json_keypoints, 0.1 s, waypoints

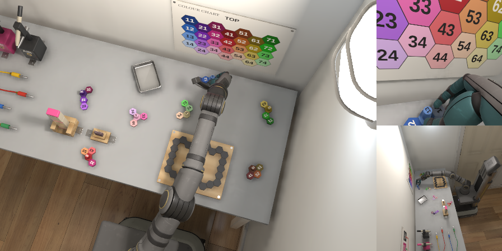R 727 -79 828, 34 42 -84, 78 -62 0, 11, tips 13 22 104, 13 55 105, 5 36 62. Base. Camera 133 -147 2144, 29 8 -95, 26 -96 0
{"arm": {"points": [687.1, -129.6, 929.2, 715.5, -69.0, 828.4, 739.5, -88.2, 828.3], "thumb": [12.7, 22.5, 104.3], "index": [13.0, 55.4, 105.4], "middle": [5.2, 36.4, 62.0]}, "base": [0.0, 0.0, 0.000]}

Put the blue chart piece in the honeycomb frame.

{"arm": {"points": [691.7, -124.2, 921.1, 724.0, -66.6, 820.4, 740.4, -79.7, 820.3], "thumb": [12.8, 29.0, 104.3], "index": [13.5, 47.4, 105.4], "middle": [5.2, 36.4, 61.3]}, "base": [-0.1, -0.1, 0.000]}
